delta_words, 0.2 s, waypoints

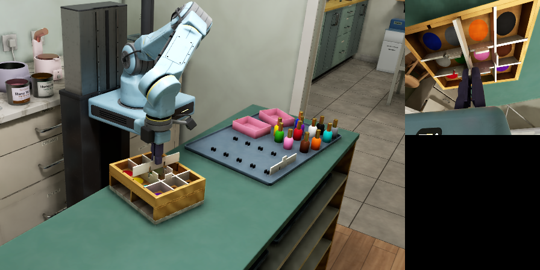R -78 528 1009, 0 100 0, 68 0 -73, 3. Base. Camera 1524, 3 41 91, 100 -7 0

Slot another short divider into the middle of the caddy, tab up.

R down 7 away 1 close 3
